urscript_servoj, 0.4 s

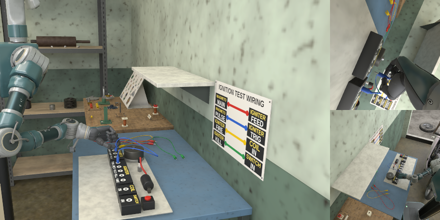R joints -37 32 -13 132 -58 -57 5, 348 -313 95, 39 -86 -33, 91 41 -1, 1, tips 18 35 106, 19 56 108, 6 45 63, -10 43 56, -22 42 51. Torso joints 755. Base. Camera -232 -1448 584, 57 78 -25, 81 -59 2
servoj([-0.6482, 0.5589, -0.2214, 2.2994, -1.0064, -0.9971, 0.0930])
rq_move(253)
set_thumb([0.018, 0.035, 0.106])
set_index([0.019, 0.056, 0.108])
set_middle([0.006, 0.045, 0.063])
set_ring([-0.010, 0.043, 0.056])
set_little([-0.022, 0.042, 0.051])
set_torso([0.755])
set_base([0.000, 0.000, 0.0000])

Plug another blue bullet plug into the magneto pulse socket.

servoj([-0.6433, 0.5457, -0.2296, 2.2722, -1.0388, -0.9830, 0.1168])
rq_move(255)
set_thumb([0.019, 0.041, 0.102])
set_index([0.020, 0.050, 0.104])
set_ring([-0.011, 0.043, 0.056])
set_little([-0.021, 0.042, 0.051])
set_base([0.000, 0.000, 0.0001])
